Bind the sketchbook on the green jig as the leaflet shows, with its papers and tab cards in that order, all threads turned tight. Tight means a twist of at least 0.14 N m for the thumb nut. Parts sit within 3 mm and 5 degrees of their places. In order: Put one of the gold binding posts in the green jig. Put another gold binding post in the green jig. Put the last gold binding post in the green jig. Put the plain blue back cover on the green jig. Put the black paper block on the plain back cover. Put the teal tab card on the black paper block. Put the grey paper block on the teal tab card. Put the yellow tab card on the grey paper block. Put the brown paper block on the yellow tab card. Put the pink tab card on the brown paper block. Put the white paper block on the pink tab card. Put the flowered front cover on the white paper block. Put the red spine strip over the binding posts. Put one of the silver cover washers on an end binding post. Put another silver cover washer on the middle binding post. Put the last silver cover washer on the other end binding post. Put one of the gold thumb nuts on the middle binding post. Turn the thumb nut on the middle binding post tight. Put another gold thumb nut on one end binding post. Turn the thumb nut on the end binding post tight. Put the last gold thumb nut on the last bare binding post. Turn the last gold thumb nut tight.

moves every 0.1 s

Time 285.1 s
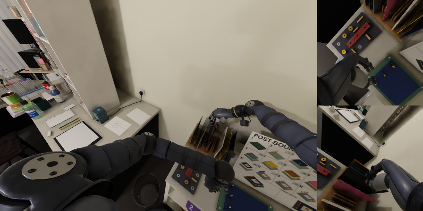C540 R586624360497600507418493557000t515539624i524553625m506554625r490543556l478542551e605568269 L576658287558572462543433440017t515469624i523437625m506436625r490460566l479461559e486608316

R499440498e510468495 L485452511525506487500t500494499m500504499r500500499l500500499e481501509
R500442495499501501500e510469493 L485451512527506486500t501489497i499505498m500506498r500500497l500500498e482505505
R505450483498507503500 L485451513527506486500t500501501i500500501m500500501r499500500l500500501e483504505
R511464470497514505500 L485451513527506486500t500499500i500501500m500501500l500500501e484503504
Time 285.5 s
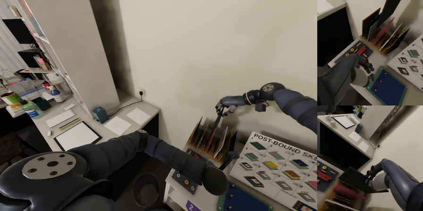C540 R587601355495600506423493563000t515539624i524553625m506554625r490543556l478542551e613554263 L570636293571569485524456414009t516464623i523439625m506440625r490460565l479461559e478608319

R516481459496520507500 L485452512527506486500t499507502i501498501m500497501r500500502e484501505
R518495453495522509500 L486453511527506487500e482502504
R518501451495523509500 L487457511525505488500e482505501
R515501450495523509500 L488464510521504489500i500499500e484501504
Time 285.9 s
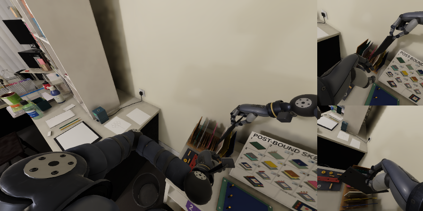C540 R593598338486599503446490583000t515539624i524553625m506554625r490543556l478542551e627549240 L564618299581559501512485402015t515468624i524438625m506438625r490460566l478461559e470609322

R512501448495523509500 L491475508515503492500e489496507
R509501447495522508500 L495485505509502496500
R506501448495521508500 L499493502504501498500
R504501452495519508500
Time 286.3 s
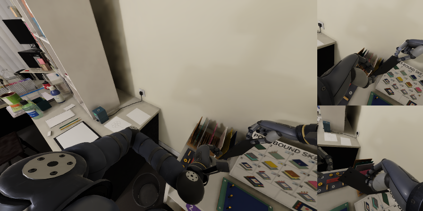C540 R598599312473596503482491598000t515539624i524553625m506554625r490543556l478542551e633547213 L562609301586551506508499400016t515469624i524438625m506438625r490460566l478461559e467607324

R503500465496514506500
R501500480498508503500
R500500492499504501500
hold
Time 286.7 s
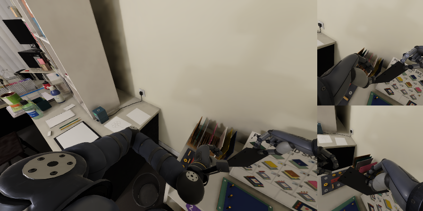C540 R599599304469595505494493600000t515539624i524553625m506554625r490543556l478542551e633548200 L562610301586551506508499400016t515469624i524438625m506438625r490460566l478461559e467607324

R500500500
R500500500499499500500
hold
hold
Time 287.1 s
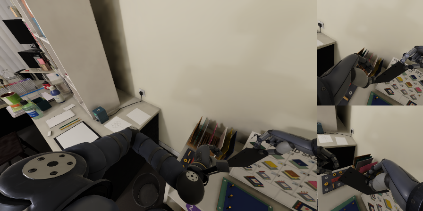C540 R598599304469595504493494600000t515539624i524553625m506554625r490543556l478542551e633548201 L562610301586551506508499400016t515469624i524438625m506438625r490460566l478461559e467607324

L506504499501499500500e504509491
L513508497500497500500e509516483
L519510496500496500500e515514482
L522511497500496500500e518508486
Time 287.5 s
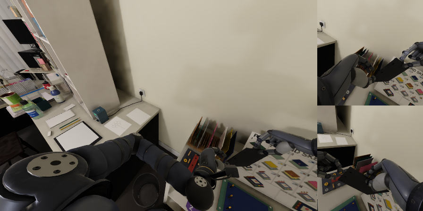C540 R599599304469595504493494600000t515539624i524553625m506554625r490543556l478542551e633548201 L569613300585552510512500401016t515469624i524438625m506438625r490460566l478461559e471612319

L519511499e515504491
L514508501e509502496
L507504501e504500498
hold
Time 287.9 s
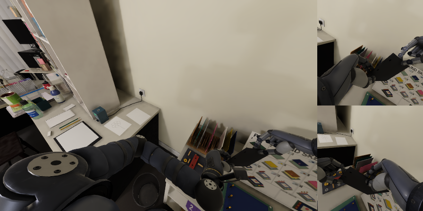C540 R598599304469595503493494600000t515539624i524553625m506554625r490543556l478542551e633548201 L574616300585552511514499401016t515469624i524438625m506438625r490460566l478461559e475613316

hold
Lt500496500i500503500m500504500
Lt500495500i500504500
Li500504500m500504500
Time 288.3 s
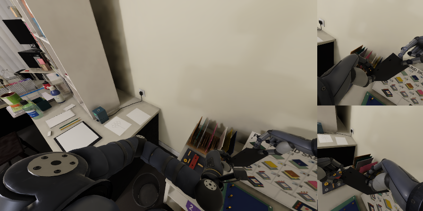C540 R599599304469595503493494600000t515539624i524553625m506554625r490543556l478542551e633548201 L574616300585551511513499401009t515465624i524441625m506441625r490460566l478461559e475613316

Lt500496500i500505500m500505500
L499500500t500496500i500505500
Lt500496500i500505500m500505500
Lt500501500i500505500m500505500
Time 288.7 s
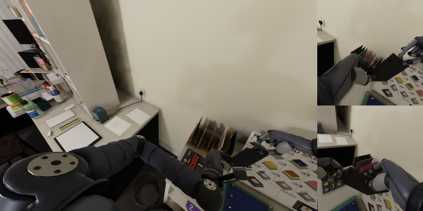C540 R599599304469595503493494600000t515539624i524553625m506554625r490543556l478542551e633548201 L574616300585551511513499401003t515463625i524445626m506445626r490460566l478461559e475613316

Lt501495498i499502499m500502499
Lt502485494i498505497m500505496r500500497l501500498
Lt503476490i498508496m499507495
Li498510496m499509495r500500497l501500497
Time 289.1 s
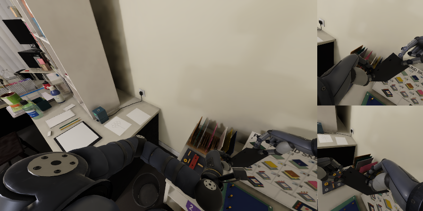C540 R599599304469595503493494600000t515539624i524553625m506554625r490543556l478542551e633548201 L574616300585551511513499401000t515461624i524446625m506446625r490460564l479461558e475613316

Lr500500497
Lt502480492r500500497l501500498
Rt503517494i497490496 Lr500500497l500500498
Lr500500497l500500498
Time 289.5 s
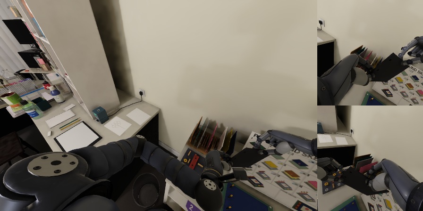C540 R599599304469595503493494600000t515539624i524553625m506554625r490543556l478542551e633548201 L574616300585551511514499401000t515460624i524446625m506446625r490460560l479460555e475613316

hold
L500499498497499499500r500499497l500499498
Rt502513495i498492497m500494497 L501498495494497498500
Rt501504499i499497499m500498499 L502497492491496497500
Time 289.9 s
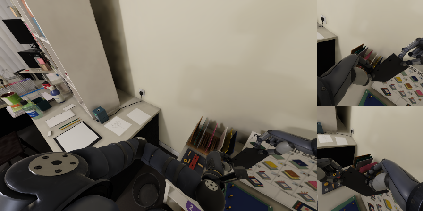C540 R599599304469595503493494600000t515539624i524553625m506554625r490543556l478542551e633548201 L574616299586551511516495401000t515460624i524446625m506446625r490459558l478460553e476614314

Rt500499500i500501500m500501500 L502497491490496497500r500499499l500499498
Rt500498500i500502500m500502500 L502497491489495497500e506512482
Rt500497500i500503500m500503500 L503496491488495496500e505516476
Rt501496500i500504500m500504500 L502497491488495496500r499499499e505514478
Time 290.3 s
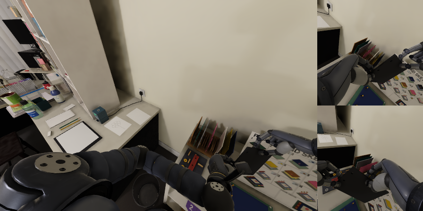C540 R599599304469595503493494600005t514536624i524556626m506557625r490543556l478542551e633548201 L575615295587548508522477405000t515460624i524446625m506446625r490459557l478459551e478619306

Rt501494500i500507500m500505500r500498504l500498503 L502497491489495497500
Rt501496500m500504500r500499503l500499503 L502497491489495497500
Rt500498500r500498507l501498506 L502497491489495496500e508501492
Rr500500504l501499503 L502497490489495496500e509496499
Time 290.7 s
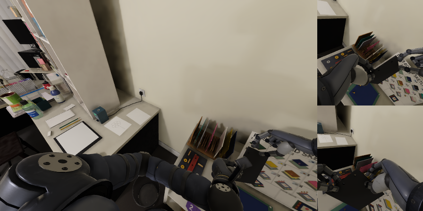C540 R598599304469595504493494600016t515531624i524562626m506562625r490541561l478540555e633548201 L576613291589544507528458413000t515461624i524445625m506447624r490458556l478459551e482622300

Rr500499503 L502497490489495496500e510495501
Rr500500502l500500502 L501499487488495497500e509497499
Rr500500502 L501503485487496497500e507498498
Rr500500502 L502512486485500497500e498499504
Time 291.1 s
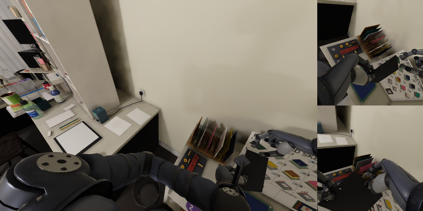C540 R599599304469595503493494600016t515531624i524563626m506562625r490541564l478540557e633548201 L577613286591542506531443423000t515461624i524445625m506447624r490458556l478459551e486620300

R499501500r500500502l500500502 L502522489484503497500e485505504
R498505501500498499500 L503529496485507496500t501479491i498511495m499507497r500499500e472512498
R498511501501495497500r500499501 L504532503486510495500e466513500
R498519501501492495500r500499501l501499501 L504532505486512495500e466509505
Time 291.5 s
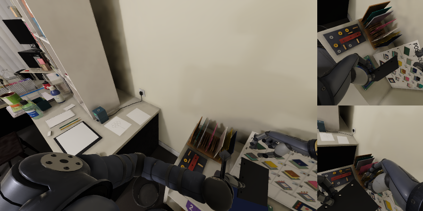C540 R598602304472596503488493599016t515531624i524563626m506562625r490541566l478540559e634549202 L579626283593535485519424438000t515461624i524446625m505447624r490457556l478459551e476624300

R497524501501490494500 L505531505485512495500e470505506
R497526502501489493500 L505528503485511496500e475502505
R497527502501489493500 L505525501485510496500e480501505
R497527501501489493500 L504522499484509495500e485500505
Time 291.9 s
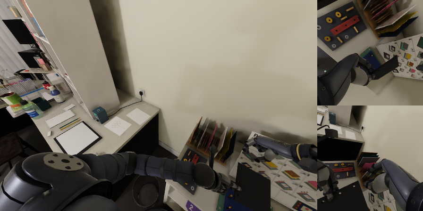C540 R597613305481598500473494596016t515531624i524563626m506562625r490540566l479539560e634551206 L581637283591525467507412453000t515461624i524446625m505447624r490457556l478459551e465626302

R497526501501489493500 L504521498484509496500
R496525502501488493500 L504520496484509496500
R497526501501488493500e500505514 L505519496484509496500
R497527501501489493500 L505519497484509496500
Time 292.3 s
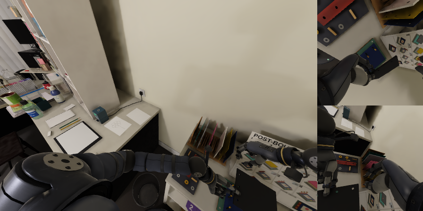C540 R596626306493600499454497589016t515531624i524563626m506562625r490540566l479539560e634555212 L583646280586507449496402479000t515461624i524446625m505447624r490457556l478459551e462625304

R497525502501490493500 L505520497484509496500
R497521501501491495500 L504521496484508496500
R498514500501494497500 L505522496485507496500
R500507500501497498500 L504527497489506497500
